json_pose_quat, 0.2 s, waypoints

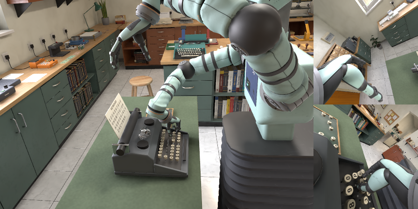R 388 -102 72, 0 0 -100, -76 -64 0, 11, tips 13 22 105, 12 55 106, 6 37 57. L 469 241 544, 0 0 -100, -87 -50 0, 81, tips 13 10 103, 18 -89 104, 3 -90 105. Base. Camera 306 888 746, 14 -88 -46, -99 -12 -7
{"right": {"position": [0.388, -0.102, 0.072], "rotation": [0.003, -0.907, 0.422, 0.000], "gripper": 0.011, "thumb": [0.013, 0.022, 0.105], "index": [0.012, 0.055, 0.106], "middle": [0.006, 0.037, 0.057]}, "left": {"position": [0.469, 0.241, 0.544], "rotation": [0.001, 0.866, -0.499, -0.001], "gripper": 0.081, "thumb": [0.013, 0.010, 0.103], "index": [0.018, -0.089, 0.104], "middle": [0.003, -0.090, 0.105]}, "base": [0.000, 0.000, 0.000]}

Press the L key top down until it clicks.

{"right": {"gripper": 0.012, "thumb": [0.013, 0.022, 0.104], "index": [0.013, 0.057, 0.105], "middle": [0.006, 0.037, 0.060]}}
